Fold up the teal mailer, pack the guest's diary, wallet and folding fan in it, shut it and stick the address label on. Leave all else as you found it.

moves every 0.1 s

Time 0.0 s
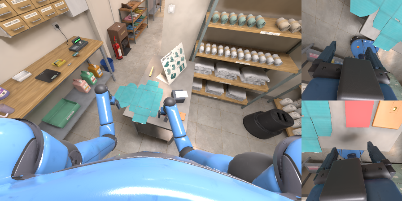C558 R529701334500600500600500494094e548654257 L421684347500600500600500494094e439651273

hold
L510500491504500500500
L525500478509500501500
L535500468510500501500
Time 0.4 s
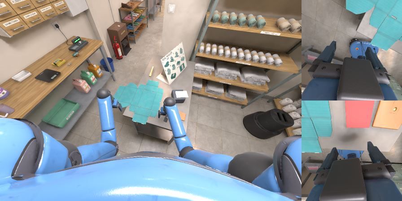C558 R529701333500600500600500494094e549654257 L428684341499600509600502494094e442653265

L538499464508500501500
L528499473504500500500
L512500489
hold
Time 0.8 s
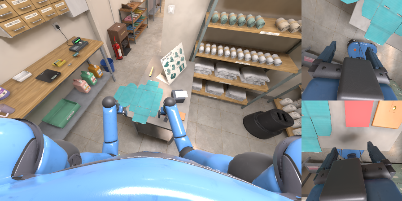C558 R529701334500600500600500494094e548654258 L437684333498599514600503495094e445655251

hold
hold
hold
L501499498
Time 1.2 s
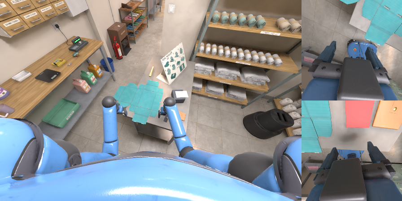C558 R529701334500600500600500494094e548654257 L438684332499599514600502494094e445655250

L501499498
hold
hold
hold
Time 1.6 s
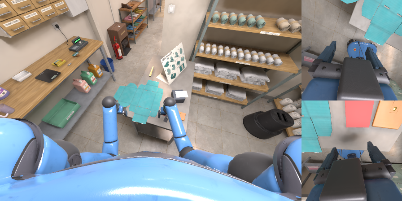C558 R529701334500600500600500494094e549654257 L438684332499599514600502494094e445655250

B500501499
B500503497
B499507493
B499511489
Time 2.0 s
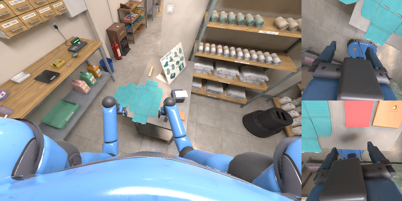C558 R529701334500600500600500494094e548654257 L437684332499599514600502494094e444655250

B499514486
B498517483
B498521479
B498524476
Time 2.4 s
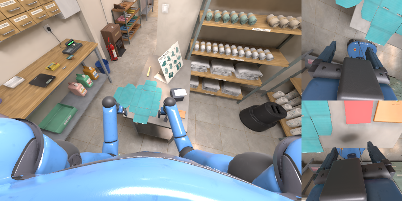C558 R529701334500600500600500494094e549654258 L438684332499599514600502494094e446655250

B498527473
B497530470
B498534466
B498536464
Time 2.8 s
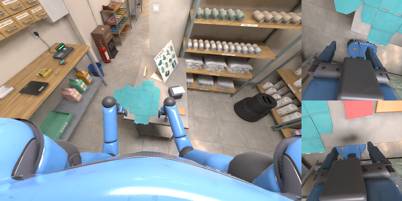C558 R529701334500600500600500494094e550654258 L437684332499599514600502494094e446655249

B497539461
B497541458
B497544456
B497546454
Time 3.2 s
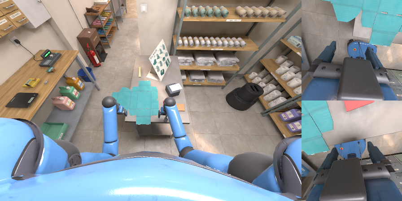C558 R529701334500600500600500494094e550654258 L437684332499599514600502494094e447655249

B497548452
B497550450
B497552448
B497554446
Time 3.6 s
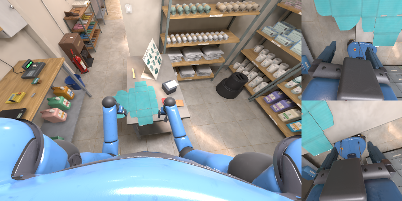C558 R529701334500600500600500494094e551654258 L438684332499599514600502494094e447655249

B497555445
B497556443
B497557442
B497558441
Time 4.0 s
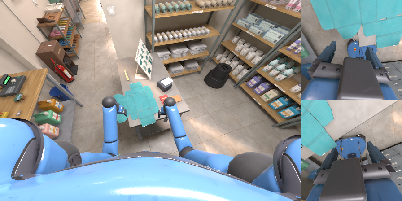C558 R529701334500600500600500494094e551654259 L438684332499599514600502494094e447655249

B497559441
B497559441
B497559441
B497559441
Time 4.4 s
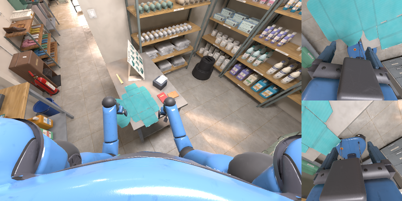C558 R529701334500600500600500494094e549654257 L438684332499599514600502494094e445655250

B497560440
B496559441
B497557442
B497557443
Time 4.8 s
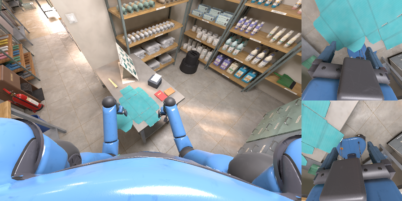C558 R529701334500600500600500494094e551654259 L438684332499599514600502494094e448655249

B497556444
B497555445
B497553446
B497552448
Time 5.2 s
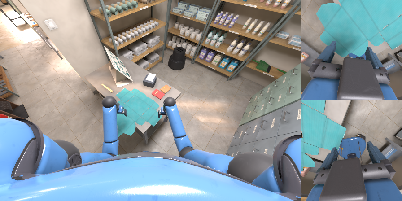C558 R529701334500600500600500494094e551654258 L438684332499599514600502494094e447655249

B497550450
B497548452
B497545454
B497543456
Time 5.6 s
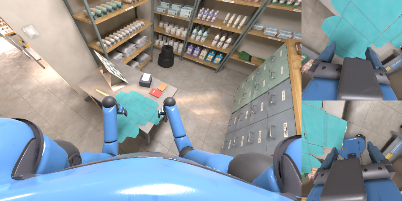C558 R529701334500600500600500494094e551654258 L438684332499599514600502494094e447655249

B497541459
B497539462
B497536464
B497533467
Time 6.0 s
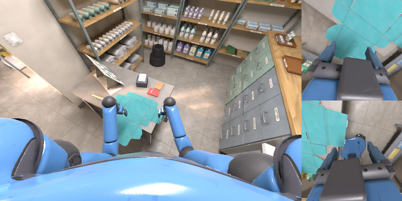C558 R529701334500600500600500494094e550654258 L438684332499599514600502494094e447655250

B498529470
B498526473
B498523476
B498521480
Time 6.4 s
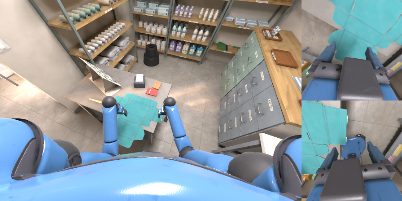C558 R529701334500600500600500494094e549654257 L438684332499599514600502494094e445655250

B499517483
B499514486
B499510490
B499507493
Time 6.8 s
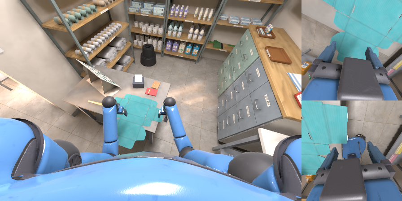C558 R529701334500600500600500494094e549654257 L438684332499599514600502494094e446655250

hold
hold
hold
hold
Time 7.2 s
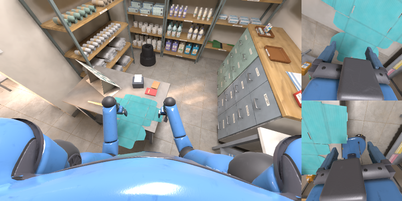C558 R529701334500600500600500494094e548654257 L438684332499599514600502494094e445655250

hold
hold
B499504498
B497512494
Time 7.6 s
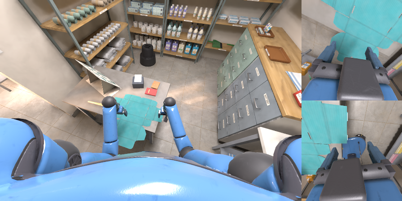C558 R529701334500600500600500494094e548654257 L437684332499599514600502494094e445655250

B495523490
B494532486
B493539483
B491543481
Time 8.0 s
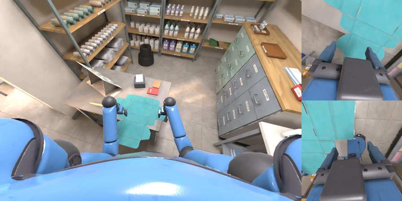C558 R529701334500600500600500494094e551654258 L438684332499599514600502494094e447655250

B491545480
B492543480
B493538482
B493531485
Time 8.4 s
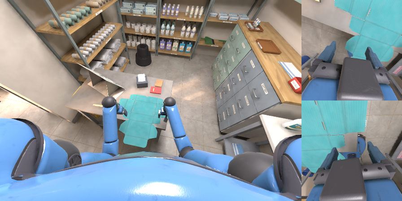C558 R529701334500600500600500494094e549654257 L438684332499599514600502494094e446655250

B495522490
B498511495
B500506497
B500512494
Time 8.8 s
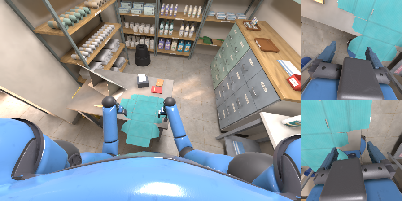C558 R529701334500600500600500494094e549654257 L438684332499599514600502494094e445655250

B500525489
B500536484
B500544481
B501548479
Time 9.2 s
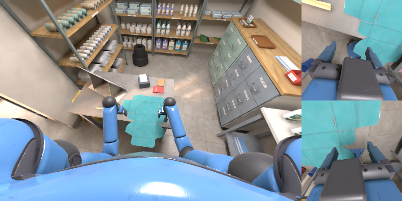C558 R529701334500600500600500494094e551654258 L438684332499599514600502494094e448655250

B501549478
B501545480
B500537483
B500526487
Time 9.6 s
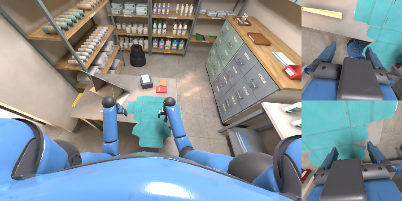C558 R529701333500600500600500494094e551654257 L438684332499599514600502494094e447655249

B500515492
hold
hold
hold
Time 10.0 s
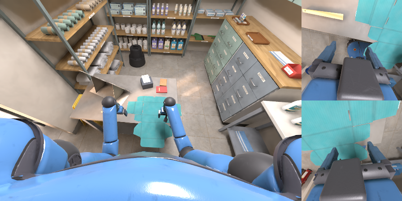C558 R529701334500600500600500494094e549654257 L438684332499599514600502494094e445655250

hold
hold
hold
R499501500 L499502500
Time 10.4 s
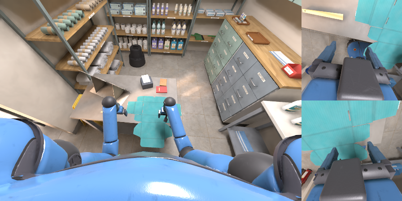C558 R529701334500600500600500494094e549654257 L438684332499599514600502494094e445655250

R501507500e500507500 L501507500e500507500
R501513500e500514500 L501512500e500513500
R501513500e500514500 L501512500e500514501
R500506500e500508500 L500506500e500508501
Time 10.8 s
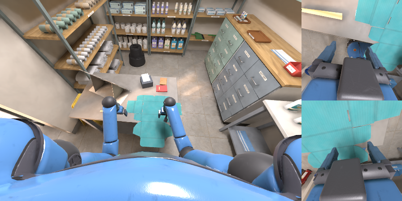C558 R529701334500600500600500494094e548653257 L438684332499599514600502494094e445655250

R499501500
hold
hold
hold
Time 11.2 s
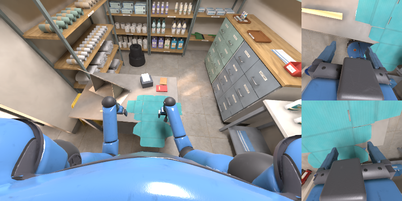C558 R529701334500600500600500494094e549654257 L438684332499599514600502494094e445655250

R507503518502500501460 L510508520500500499460
R512505536503500502460 L519517540500500498460
R514506544503500502460 L523519548500500497460
R514507544504500502460 L523519549501500497500
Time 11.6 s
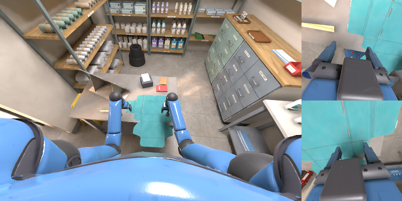C558 R534703348497600504600503494062e548651266 L445691348502599513600499495089e445654261

R515506542504500502500 L523519548501500497500
R515505540504500501500 L523518546501500497463
R514504540504500501500 L523517545501500497500
R514505542505500502500 L522518546501500497500
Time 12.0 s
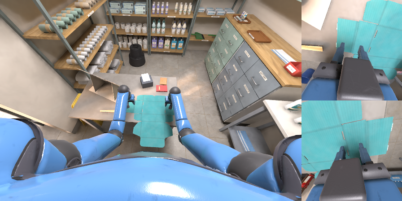C558 R540705367495599509600506495044e549646280 L455699368506599513600495495044e447649279

R514506542505500502500 L522518547502500497500
R514506541504501502500 L522518547
R512504537503501502500 L521516543501500498500
R511503532503500501500 L518513537501500497500
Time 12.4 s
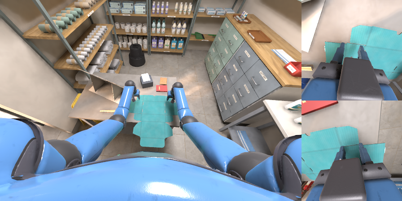C558 R545708382492599514599509494044e552637295 L464706385509599514600492494044e451639298

R507502519 L511508523
R502500506502500500500
hold
hold
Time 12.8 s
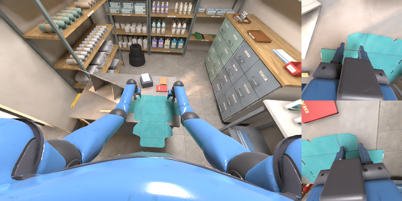C558 R547708387492598516599509494044e552633299 L466708391510598515599490495044e452634305

R500499499500500500500
R500500500
L501501502
L501501502
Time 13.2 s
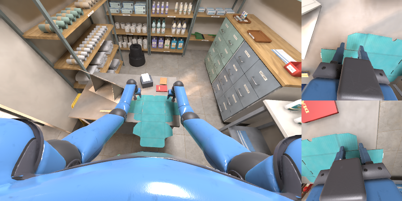C558 R547708387492598516599509494044e552633299 L466709391510598515599490495044e452633305

L500500501
hold
hold
hold
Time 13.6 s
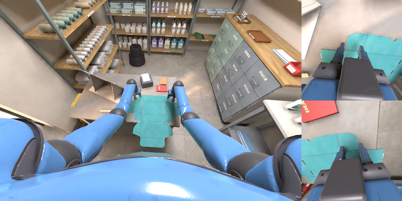C558 R547708387492598516599509494044e552633299 L466709392510598515599490495044e452633305

R501510500 L501510499
R502519499 L501519498
R501518499 L501518499
R500513500 L501513500
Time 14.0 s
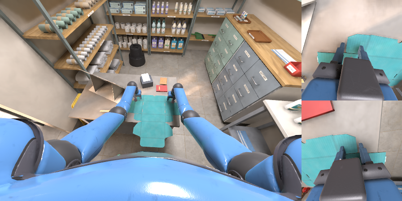C558 R547715386492598516599509494044e553632301 L467715391510598515599490495044e452632307

R500507500 L500507500
hold
hold
R495502500 L505504499
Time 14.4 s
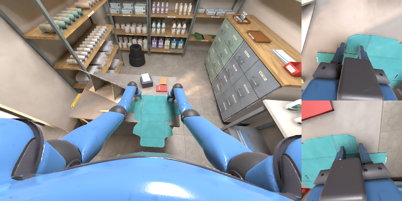C558 R547715387492598516599509494044e553631303 L467715392510598515599491495045e453631309

R491500500 L509501499
R491495500 L510496499
R495488500500500502500 L506490499500500498500
R493482500 L508482499
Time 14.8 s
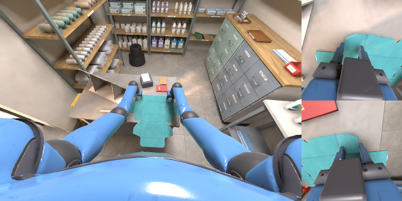C558 R545712386492598516599509494045e552632300 L469712391510598515599491495046e453632306

R489480500 L511479498
R486481500 L514481498
R485485500 L515486499
R489493500 L511494499
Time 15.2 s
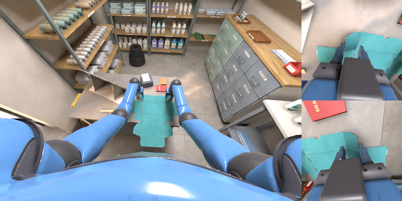C558 R542704387492598516599509495045e550634299 L472704392509598516599491494046e455634305

hold
R504508500 L497508500
R512513499 L489513500
R516512499500500504500 L484511500499499495500
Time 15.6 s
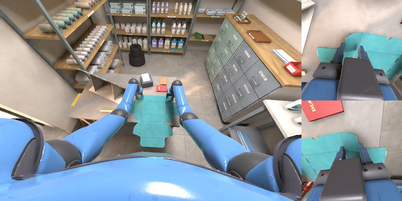C558 R544707387491598516599510495044e551634299 L470707391511598515599490494044e454634305

R516505499501500506500 L483505501499499494500
R511501499 L489501500500500496500
R504500499500500502500
hold
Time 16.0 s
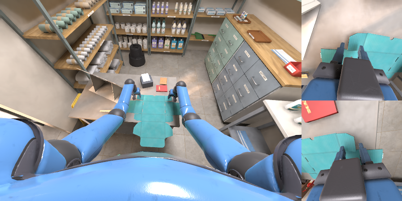C558 R548707387485598516599516495044e555634299 L466708391516598515599485495044e450634305

hold
R499507501500500503500 L502508502500500497500
R498514501500501505500 L504514503500500494500
R496514500 L505515501
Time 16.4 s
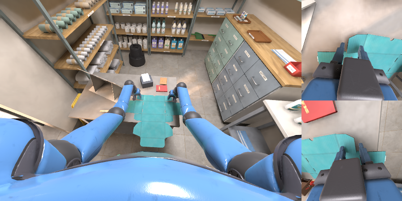C558 R547711387481597516598520494044e555633300 L467712392521597515598480495044e450632306

R494509500500500501500 L506512500
R493505500 L507507499500501500500
R492501501 L508501500
R493498500 L507499500
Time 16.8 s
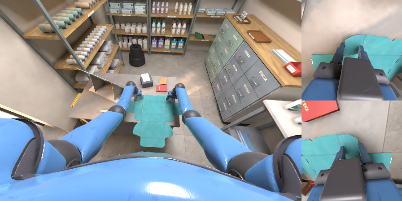C558 R545713387481597516598520494045e554631302 L470714392521597514598480494045e451630309

R494494501 L506495500
R490489500 L510488499
R486484501 L515482498
R481485501 L520482498
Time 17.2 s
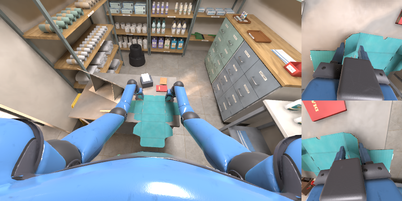C558 R542708387481597517598520494044e553633300 L473709392520597515598480494045e452632306

R479486501 L522485498
R477487501500500501500 L524487499
R475490502 L525490499
R476496501 L524495499
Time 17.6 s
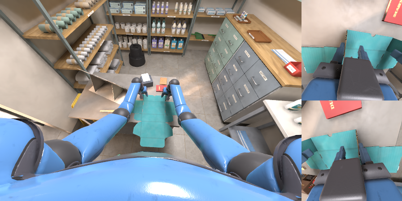C558 R530703388481597516598521494044e549633299 L485703391521597514598480494045e456633305

R478502501500500501500 L522502498500500499500
R480509501501500505500 L520509498500500495500
R482514501501500509500 L518514499499500491500
R486519501500500509500 L514518499499500490500
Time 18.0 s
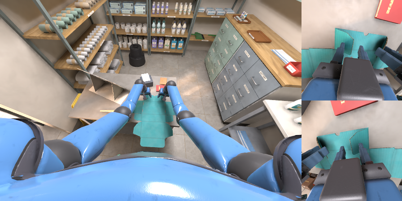C558 R522707388473595517596529494044e546632301 L493707391529595514596471494044e459631307

R490519501500500508500 L510519500500500492500
R495513501 L506514500
R499503500 L501503501
R504487500500500496500 L495488500500500504500
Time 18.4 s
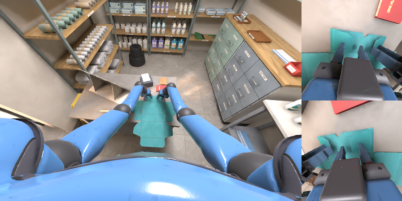C558 R520710388468593517594533494044e546629304 L495711390533593513594467494044e459628309

R513476499500500491500 L487476500500500509500
R529476498500500487500 L472476502501500513500
R540485497499500485500 L460485502501500514500
R529493498499500490500 L471493501501500509500
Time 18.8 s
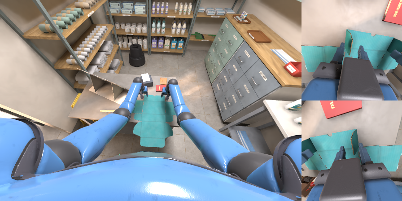C558 R533702388486598517599515494044e547633299 L482702391516598515599484494044e458632306

L489498501500500504500
hold
hold
hold
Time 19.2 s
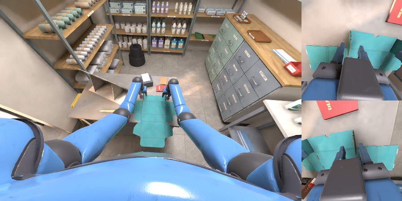C558 R534702387487598516599514494044e548633299 L481702391514598515599486494044e457633305

hold
R501499499 L500499499
L500499498
hold
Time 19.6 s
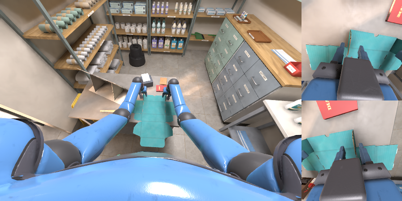C558 R534702387487598516599514494044e548633299 L481702391514598515599486494044e457633305

hold
hold
R501499479 L496499479
R505499459500500500516 L490498460500500500516
R520503457498500500500 L476503460499500501500
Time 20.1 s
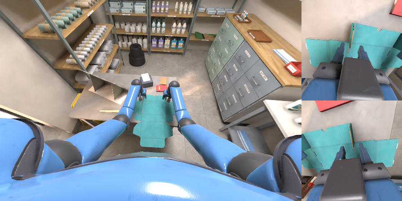C558 R535702378487598516599514494044e549640288 L479702382514598514599486494044e455640294

R535506468497500499500 L462506472497500502500
R544512476496499499500 L454511481495500503500
R546514482495499499500 L453514487495500503500
R545513484495500498500 L454514489495500503500
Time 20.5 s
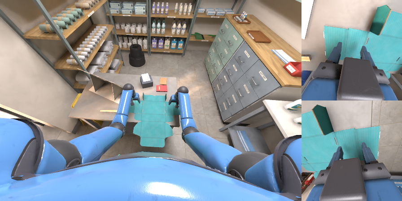C558 R552706368488599511599512495060e555645281 L461706373511599510599490494060e448645288

R541512484495500498500 L457512488496500503500
R531513487 L468512490498500503500
R520515491498499499500 L480515493499500502500
R509515496 L491515497499500501500
